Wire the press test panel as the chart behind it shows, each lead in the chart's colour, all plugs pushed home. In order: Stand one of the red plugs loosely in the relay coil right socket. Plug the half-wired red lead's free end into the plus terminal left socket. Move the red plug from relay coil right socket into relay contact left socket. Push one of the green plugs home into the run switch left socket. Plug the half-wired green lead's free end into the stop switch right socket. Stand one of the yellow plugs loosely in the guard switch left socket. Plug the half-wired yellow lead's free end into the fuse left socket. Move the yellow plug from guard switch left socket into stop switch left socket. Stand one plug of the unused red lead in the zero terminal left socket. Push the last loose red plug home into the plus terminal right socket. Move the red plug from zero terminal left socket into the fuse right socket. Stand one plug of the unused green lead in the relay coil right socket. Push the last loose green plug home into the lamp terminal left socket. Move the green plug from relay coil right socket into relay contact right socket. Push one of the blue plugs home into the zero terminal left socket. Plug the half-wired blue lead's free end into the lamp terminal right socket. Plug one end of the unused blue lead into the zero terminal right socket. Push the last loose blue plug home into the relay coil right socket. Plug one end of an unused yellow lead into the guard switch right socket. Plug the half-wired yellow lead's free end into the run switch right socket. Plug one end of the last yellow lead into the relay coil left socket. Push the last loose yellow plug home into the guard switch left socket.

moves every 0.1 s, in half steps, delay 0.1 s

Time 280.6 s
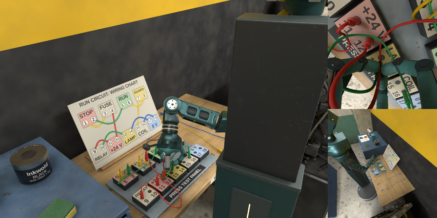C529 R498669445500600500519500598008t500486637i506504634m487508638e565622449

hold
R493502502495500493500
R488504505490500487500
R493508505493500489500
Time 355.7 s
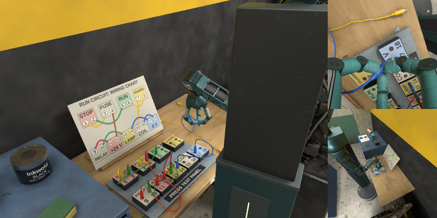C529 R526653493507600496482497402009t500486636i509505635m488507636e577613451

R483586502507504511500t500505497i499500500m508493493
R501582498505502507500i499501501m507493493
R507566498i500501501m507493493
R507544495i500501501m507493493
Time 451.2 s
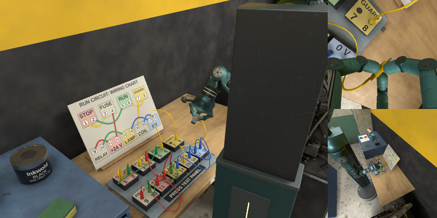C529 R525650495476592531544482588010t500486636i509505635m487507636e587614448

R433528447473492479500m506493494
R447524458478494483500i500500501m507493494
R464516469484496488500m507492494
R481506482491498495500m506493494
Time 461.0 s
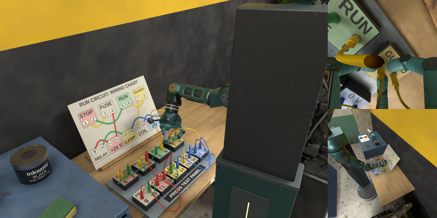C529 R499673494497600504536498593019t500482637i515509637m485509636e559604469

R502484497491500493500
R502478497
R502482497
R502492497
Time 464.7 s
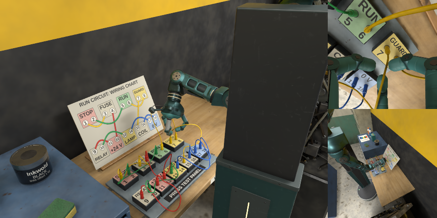C529 R503655490494600502542501591032t500475637i521512637m479512637e566608465

R535426546505526517500t500489508
R551458574505524517500t500494506
R560484591504524514500
R564498597503522512500
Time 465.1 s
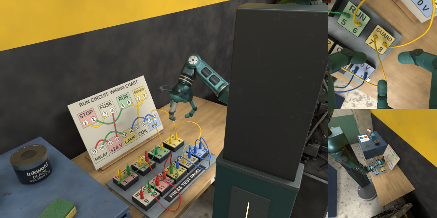C529 R512641502482598508558504582060t500462644i533519644m467519644e573609467

R564504594503520512500
R564506594504520514500
R560506588504520511500
R555504585505518509500
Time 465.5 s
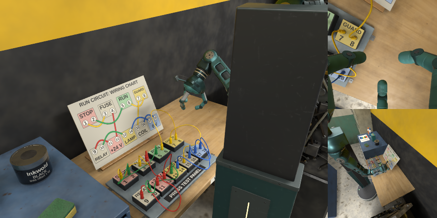C529 R523642521475596512568508573060t500462645i533519645m466519644e578609471

R545504572504516508500
R536504551502512507500
R522502530
R508500512502502501500
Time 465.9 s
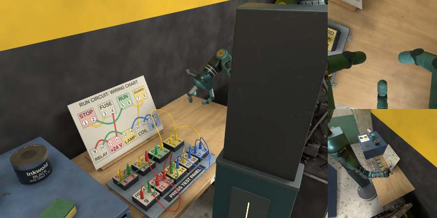C529 R534643538470594518576512564060t500462645i533519645m466519644e582607478

hold
hold
hold
hold
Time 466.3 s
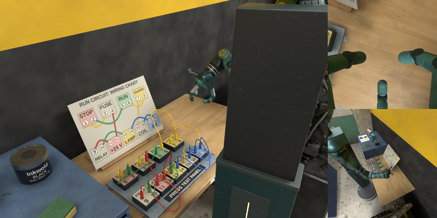C529 R534643538469593518576512564060t500462645i533519645m466519644e582607478

hold
hold
hold
hold
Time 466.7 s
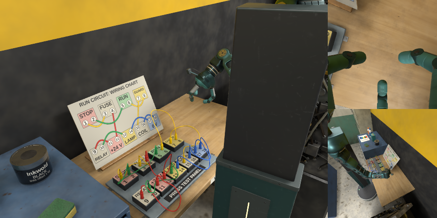C529 R534643538470593518576512564060t500462645i533519645m466519644e582607477

hold
hold
hold
hold
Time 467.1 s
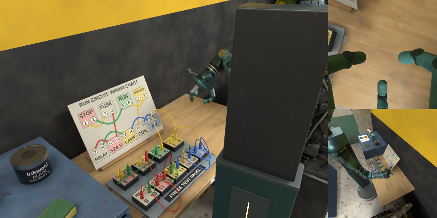C529 R534643538470594518576512564060t500462645i533519645m466519644e582607477

done
